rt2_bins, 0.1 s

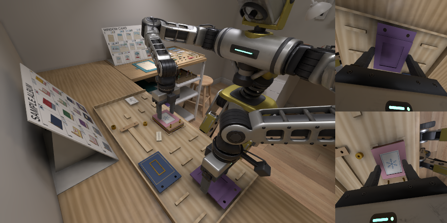R 398 -116 56, 0 0 -100, -100 -3 0, 58. L 459 214 44, 0 0 -100, 100 4 0, 84. Base. Camera 726 324 472, -49 -64 -59, -80 60 2

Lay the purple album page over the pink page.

0 130 117 129 128 128 128 120 126 120 136 128 128 128 69 128 128 128
